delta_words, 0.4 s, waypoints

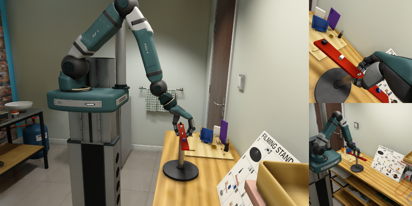R 135 320 824, 0 100 -3, 100 -1 -8, 25, tips 15 27 124, 24 67 125, 7 67 125. Base. Camera 511, 0 21 98, 100 -2 0

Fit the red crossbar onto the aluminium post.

R down 4 tipaway 0 close 15t502513497i499493498m499491497 B500500500
